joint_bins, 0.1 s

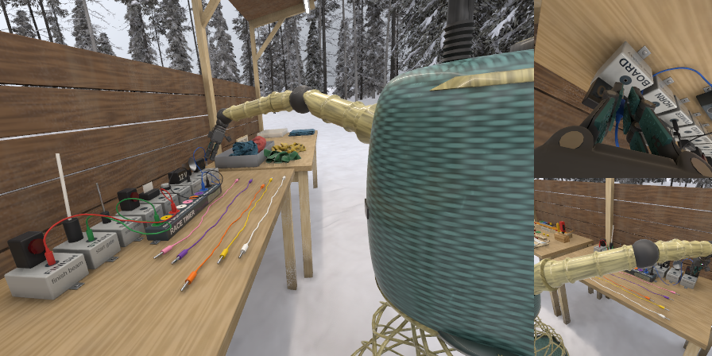R joints 118 47 33 42 -28 -65 -56, 952 -697 135, 40 26 -88, -54 84 1, 12. Torso joints 494. Base. Camera 251 591 368, 28 -92 -26, -96 -26 -9

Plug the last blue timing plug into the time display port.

127 129 128 130 128 130 128 14 128 128 128 128
